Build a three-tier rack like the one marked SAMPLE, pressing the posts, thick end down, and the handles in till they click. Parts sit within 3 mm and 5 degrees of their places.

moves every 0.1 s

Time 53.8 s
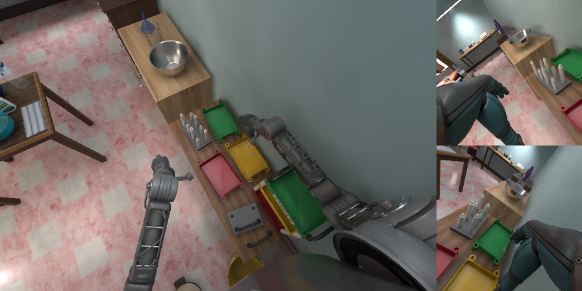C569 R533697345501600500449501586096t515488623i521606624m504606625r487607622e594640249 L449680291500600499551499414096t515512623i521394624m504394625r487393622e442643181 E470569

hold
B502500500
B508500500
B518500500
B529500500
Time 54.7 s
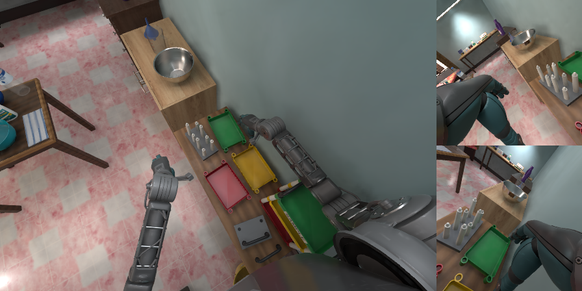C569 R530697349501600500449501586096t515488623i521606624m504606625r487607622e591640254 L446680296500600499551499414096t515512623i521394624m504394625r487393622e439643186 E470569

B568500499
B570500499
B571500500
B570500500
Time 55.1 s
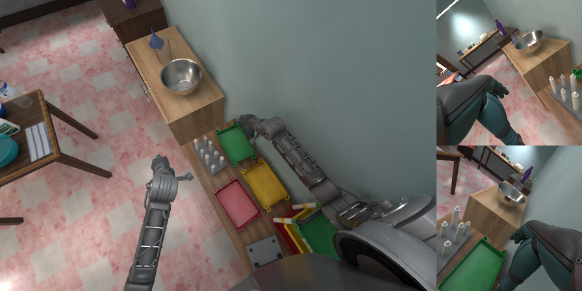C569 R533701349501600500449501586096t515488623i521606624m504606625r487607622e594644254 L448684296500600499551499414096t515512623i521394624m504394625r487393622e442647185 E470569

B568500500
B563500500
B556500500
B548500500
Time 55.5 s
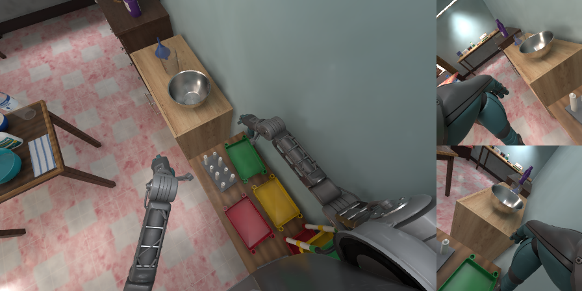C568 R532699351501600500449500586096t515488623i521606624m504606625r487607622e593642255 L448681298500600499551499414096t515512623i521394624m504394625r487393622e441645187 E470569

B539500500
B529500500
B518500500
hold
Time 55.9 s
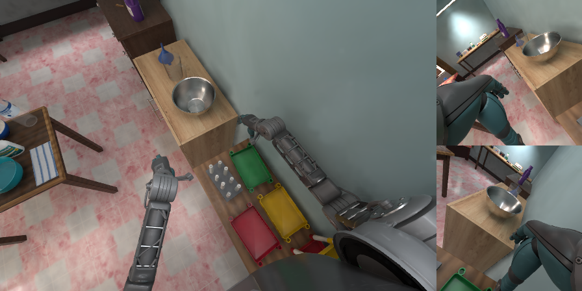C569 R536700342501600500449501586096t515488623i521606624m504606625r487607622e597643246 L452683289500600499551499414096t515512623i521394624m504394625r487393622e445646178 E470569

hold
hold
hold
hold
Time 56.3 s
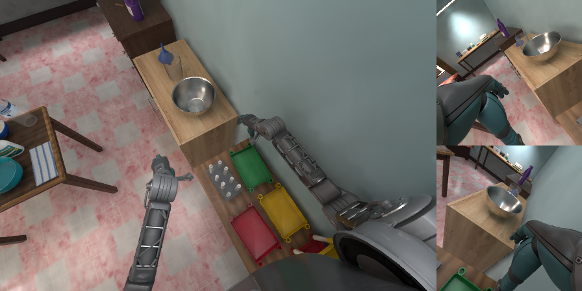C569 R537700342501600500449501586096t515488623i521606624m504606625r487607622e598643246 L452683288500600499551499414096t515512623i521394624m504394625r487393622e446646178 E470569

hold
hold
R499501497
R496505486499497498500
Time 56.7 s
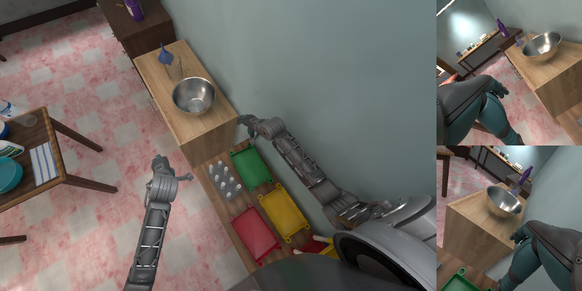C569 R536700341501600500449501586096t515488623i521606624m504606625r487607622e598643245 L452683288500600499551499414096t515512623i521394624m504394625r487393622e446646178 E470569

R490510465496494495500
R485515441494490493500
R481517419492486492500
R481515402491484491500
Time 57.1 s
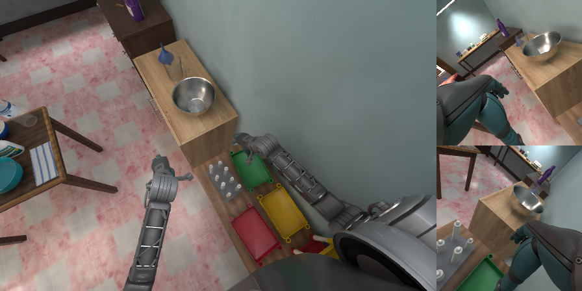C569 R531706314512599492437514576096t515488623i521606624m504606625r487607622e600643236 L452683288500600499551499414096t515512623i521394624m504394625r487393622e446646178 E470569

R481507391490483491500
R483498386490484493500
R487488389489485494500
R490480399490487496500
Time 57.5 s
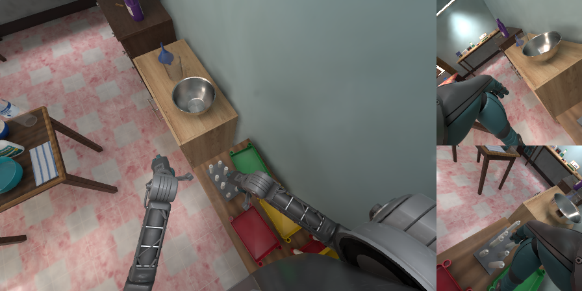C569 R525704268524595482424530558096t515488623i521606624m504606625r487607622e606637217 L452683288500600499551499414096t515512623i521394624m504394625r487393622e446646178 E470569

R493475415491490497500
R496475433492493499500
R498480454494496499500
R499488475496497500500
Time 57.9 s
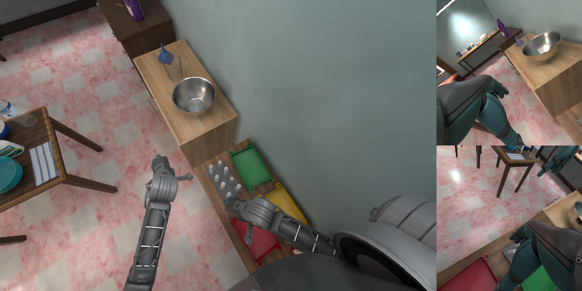C569 R524694243528593476420536548096t515488623i521606624m504606625r487607622e610630205 L452683288500600499551499414096t515512623i521394624m504394625r487393622e446646178 E470569

R499495490498499500500
hold
hold
hold
hold
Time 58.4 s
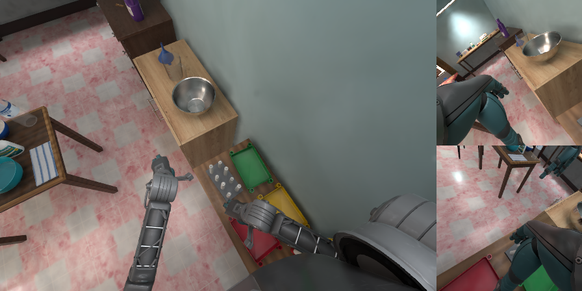C569 R523694242528593476419536547096t515488623i521606624m504606625r487607622e611630204 L452683288500600499551499414096t515512623i521394624m504394625r487393622e446646178 E470569

L499501499
L498502496500499501500
L495504492501499502500e492498493
L493507488501498504500e486497489
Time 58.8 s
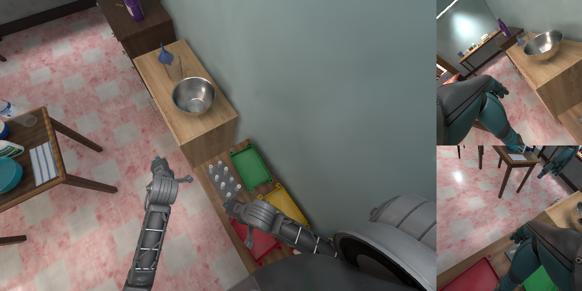C569 R524694242528593475419536547096t515488623i521606624m504606625r487607622e610630204 L451684286498600500552501414096t515512623i521394624m504394625r487393622e445646176 E470569

L490509484501498505500e483495485
L490511480502498505500e482494482
L489513476502498506500e478492478
L487514472503498506500e475489476
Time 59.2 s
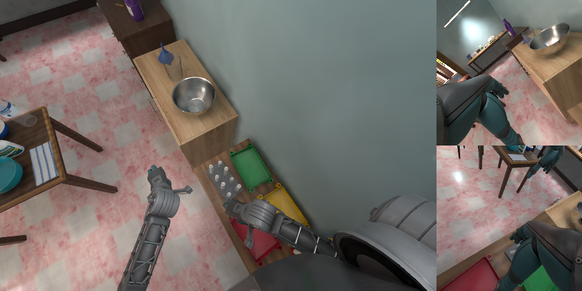C569 R523694242528593475419536547096t515488623i521606624m504606625r487607622e611630204 L446689277490599502554507416096t515512623i521394624m504394625r487393622e437643169 E470569

L487515468503498506500e473486473
L487515463503499506500e471482471
L487515459503500505500e469479470
L488514455503501504500e469474469
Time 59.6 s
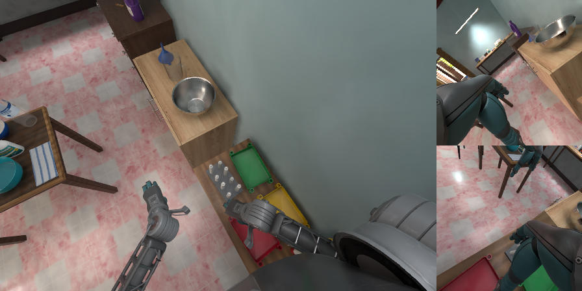C569 R523694242528593475419536547096t515488623i521606624m504606625r487607622e611630204 L440695262482598507554516417096t515512623i521394624m504394625r487393622e425636157 E470569

L489514451503502503500e469470470
L491512447502502502500e469466471
L492511444501503501500e470463473
L492509442501503499500e471460475
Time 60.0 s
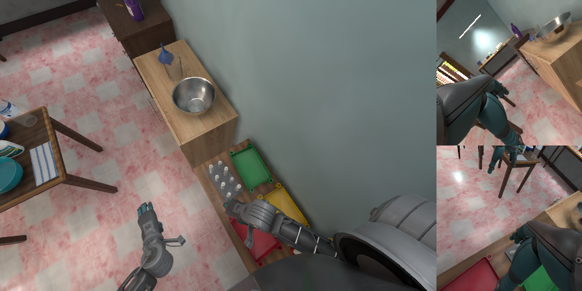C569 R523694242528593475419536547096t515488623i521606624m504606625r487607622e611630204 L436699240480597511550520416096t515512623i521394624m504394625r487393622e413623145 E470569

L493506440500503498500e473457477
L494503439499503497500e476456480
L495500440498502496500e478455484
L495498441497502494500e481455487
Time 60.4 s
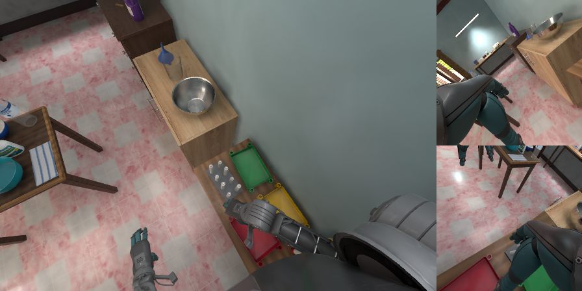C569 R523694242528593475419536547096t515488623i521606624m504606625r487607622e611630204 L434700215485598511548517414096t515512623i521394624m504394625r487393622e402605137 E470569

L496495444497501494500e483455490
L496493446496501494500e486457493
L496492451496500494500e489460495
L497491455496499494500e491464497
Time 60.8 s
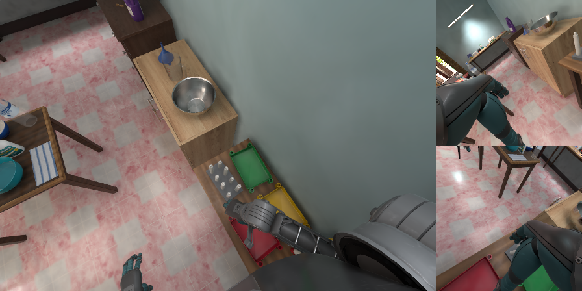C569 R523694242528593475419536547096t515488623i521606624m504606625r487607622e611630204 L433697194493600506548509413096t515512623i521394624m504394625r487393622e397587133 E470569

L498490461496499495500
L498490467496499496500
L498491474496499497500
L498493480497499497500
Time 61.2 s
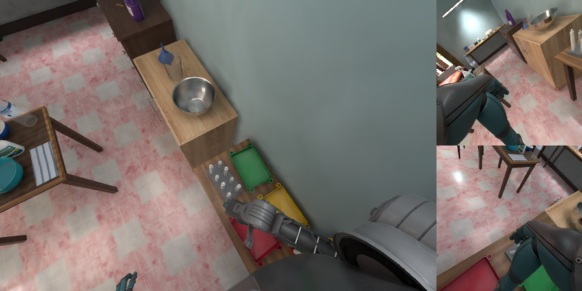C569 R523694242528593475419536547096t515488623i521606624m504606625r487607622e611630204 L432693181499600501550502413096t515512623i521394624m504394625r487393622e394576133 E470569

L500496487
L500498493
L500499498
hold
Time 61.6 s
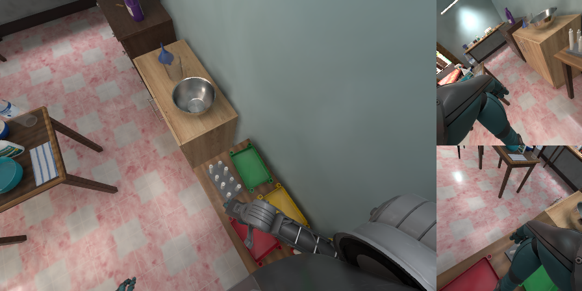C569 R523694242528593475419536547096t515488623i521606624m504606625r487607622e611630204 L432692178500600500550500414096t515512623i521394624m504394625r487393622e394573133 E470569

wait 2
B499500499
B500500495
B500500489
B500500481
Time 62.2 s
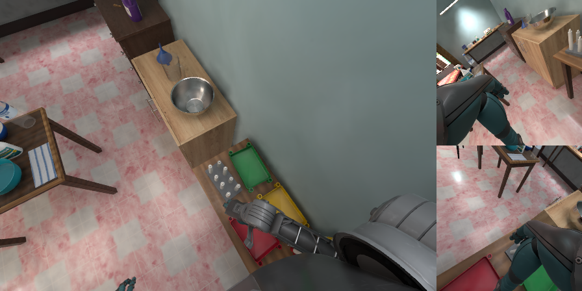C569 R524694242527593475420536547096t515488623i521606624m504606625r487607622e611630204 L432692179500600500550500413096t515512623i521394624m504394625r487393622e393573134 E470569

B500500473
B500500466
B500500460
B500500454
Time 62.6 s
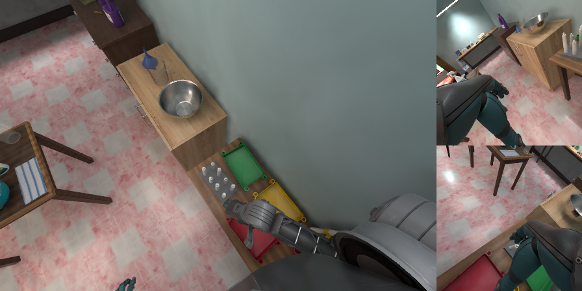C569 R526695247527593475420536547096t515488623i521606624m504606625r487607622e613631209 L434693184500600500550500413096t515512623i521394624m504394625r487393622e396573139 E470569

B501500447
B501500441
B501500436
B500501431
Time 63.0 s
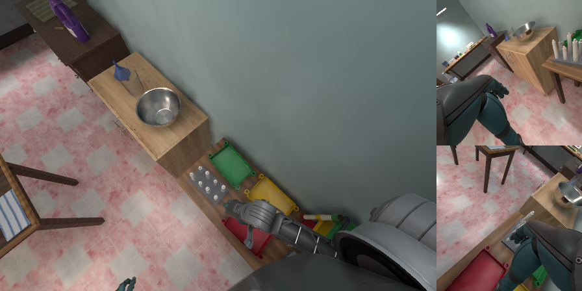C568 R524693248527593475421536549096t515488623i521606624m504606625r487607622e610629208 L431691186500600500548500412096t515512623i521394624m504394625r487393622e391571142 E470569

B500501427
B500500423
B501500419
B501500416
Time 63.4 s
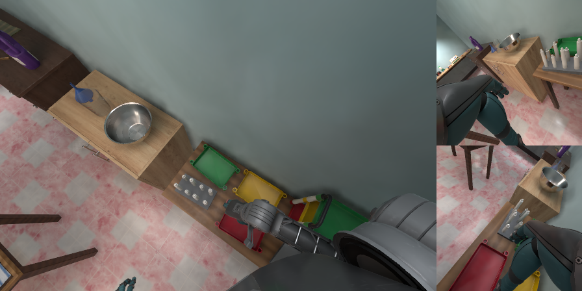C569 R525696247527593475421536550096t515488623i521606624m504606625r487607622e611632206 L431695186500600500547500412096t515512623i521394624m504394625r487393622e391575142 E470569

B501500413
B500500412
B500501411
B501501411
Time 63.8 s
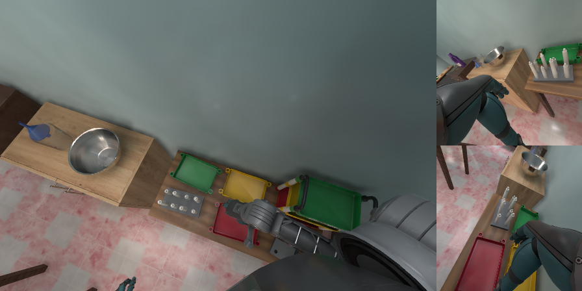C569 R519694247527593475421536549096t515488623i521606624m504606625r487607622e605630208 L426692186500600500548500412096t515512623i521394624m504394625r487393622e387573142 E470569

B501501410
B501500410
B500500412
B500501414
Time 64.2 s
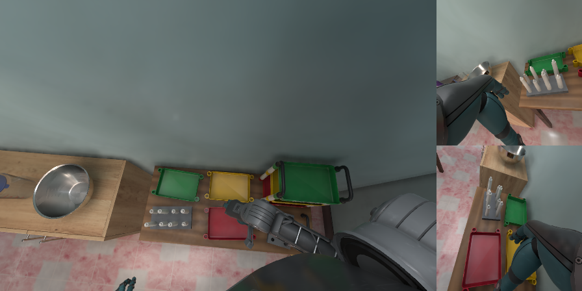C568 R520691248527593475421536550096t515488623i521606624m504606625r487607622e606627208 L426690188500600500547500412096t515512623i521394624m504394625r487393622e386570144 E470569

B500501417
B501500419
B501500423
B500501427
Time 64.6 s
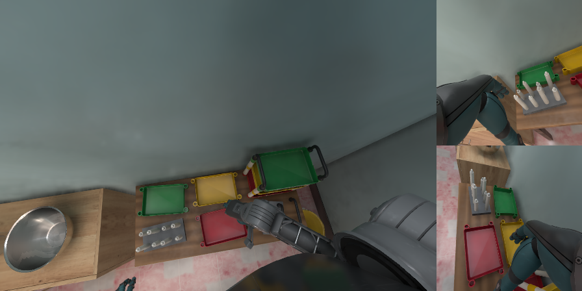C569 R523695245527593475421536549096t515488623i521606624m504606625r487607622e609631204 L430694183500600500548500412096t515512623i521394624m504394625r487393622e390574140 E470569

B500501431
B500500436
B500500442
B500500448
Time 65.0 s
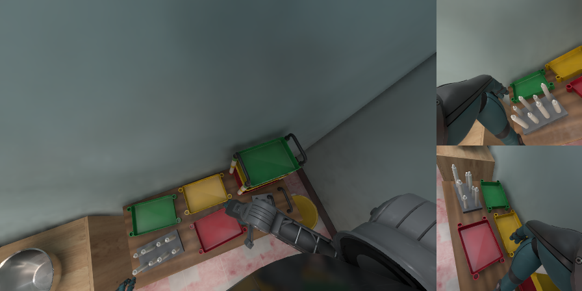C569 R522689247527593475421536549096t515488623i521606624m504606625r487607622e608625207 L429688186500600500548500412096t515512623i521394624m504394625r487393622e390568142 E470569

B500501454
B500501460
B500500467
B500500474
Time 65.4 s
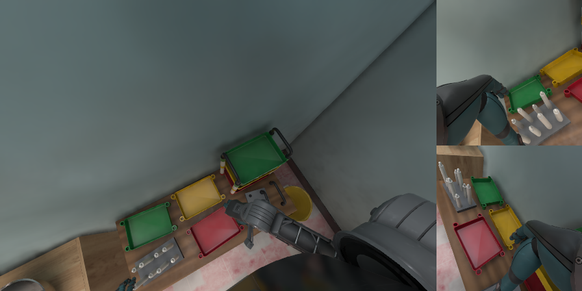C569 R519694246527593475420536548096t515488623i521606624m504606625r487607622e605630207 L426692184500600500548500413096t515512623i521394624m504394625r487393622e387573140 E470569

B500500481
B500500488
hold
hold
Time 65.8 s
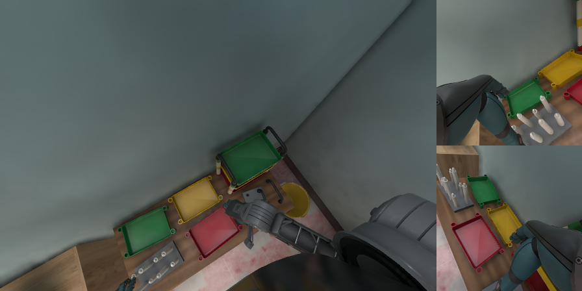C568 R522693247528593476419536546096t515488623i521606624m504606625r487607622e609628209 L431691183500600500551500414096t515512623i521394624m504394625r487393622e393571138 E470569

hold
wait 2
E503500
E521500
E551500
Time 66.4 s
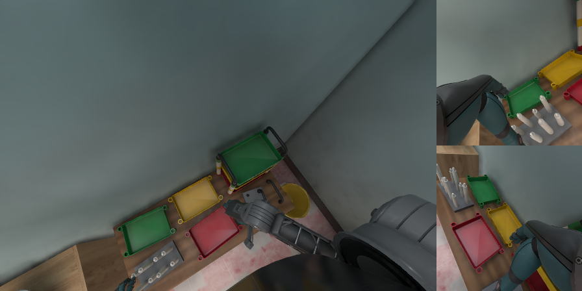C568 R522693247528593475419536547096t515488623i521606624m504606625r487607622e609628209 L431691183500600500550500413096t515512623i521394624m504394625r487393622e392571138 E471569

E583500
E602500
E599500
E574500
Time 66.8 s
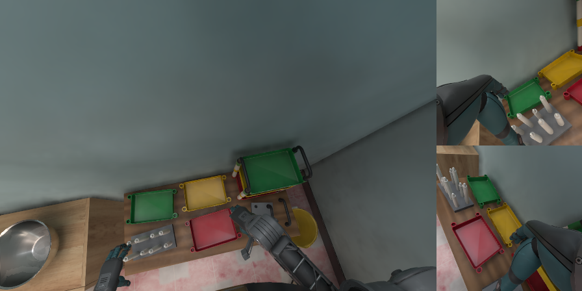C569 R523693239518593468439536570096t515488623i521606624m504606625r487607622e593629176 L416691208500600500520500402096t515512623i521394624m504394625r487393622e365571178 E492569

hold
hold
hold
hold
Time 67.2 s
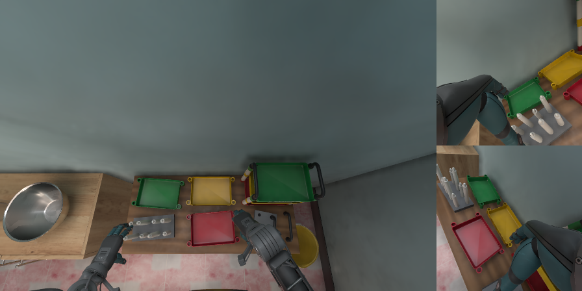C569 R527691235512593465454536581096t515488623i521606624m504606625r487607622e584627159 L416690225500600500500500400096t515512623i521394624m504394625r487393622e361570206 E500569

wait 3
R498500500
R492500498501498502500
R481501495503495505500e507499502
R469501490506492509500e513499504
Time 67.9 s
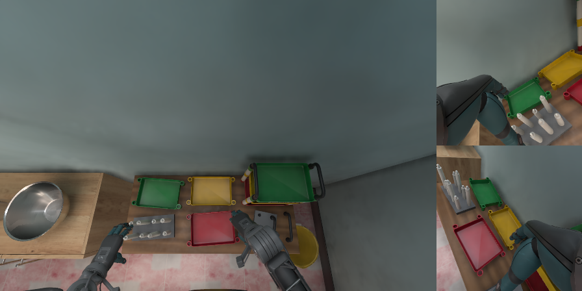C569 R524692234510594467450533580096t515488623i521606624m504606625r487607622e584627159 L416690225500600500500500400096t515512623i521394624m504394625r487393622e360570206 E500569

R457501483507490513500e516499505
R448499473507488517500e519498506
R442496460506487520500e522496507
R442492447505486523500e525495508
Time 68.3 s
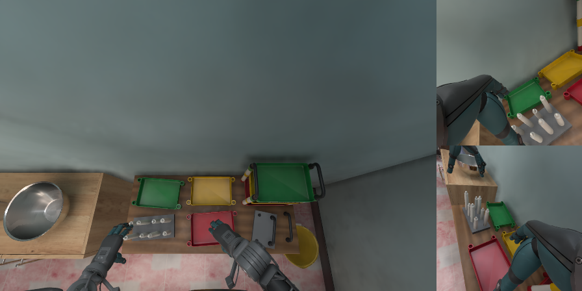C569 R503691224494597476433513573096t515488623i521606624m504606625r487607622e591627161 L416690225500600500500500400096t515512623i521394624m504394625r487393622e360570206 E500569

R445489433503485525500e527494509
R453484422500485526500e528493510
R464480414497487525500e528492511
R476477412494488524500e527491511
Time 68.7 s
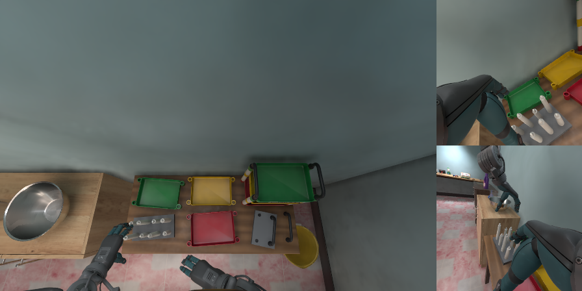C569 R483685193466590474420487558096t515488623i521606624m504606625r487607622e602624164 L416690225500600500500500400096t515512623i521394624m504394625r487393622e360570206 E500569

R488474414492490523500e526491512
R497474422491492520500e523491511
R504476432491493516500
R507479447492495513500
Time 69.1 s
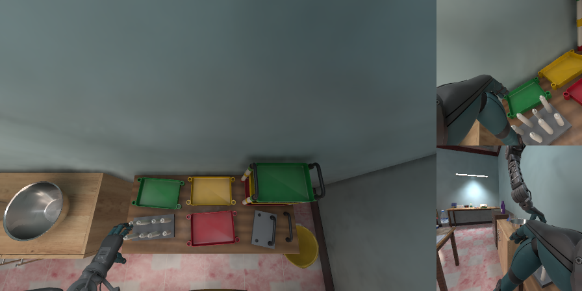C569 R480674161447574459419470551096t515488623i521606624m504606625r487607622e611620168 L416690225500600500500500400096t515512623i521394624m504394625r487393622e360570206 E500569

R507484463493496509500
R505490478496498505500
R502496491498499502500
hold
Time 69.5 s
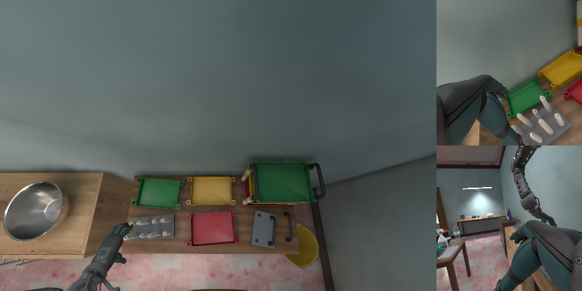C569 R482669150442567453420466550096t515488623i521606624m504606625r487607622e614618169 L416690225500600500500500400096t515512623i521394624m504394625r487393622e360570206 E500569

hold
hold
hold
R504504500
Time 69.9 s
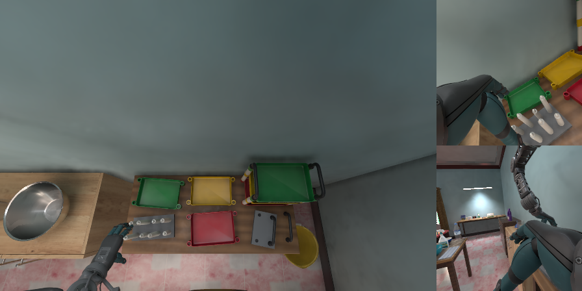C569 R482669150442567453420466550096t515488623i521606624m504606625r487607622e614618169 L416690225500600500500500400096t515512623i521394624m504394625r487393622e360570206 E500569

R514514498499499499500
R530529497497499497500
R547543500496498494500
R566555505495499492500
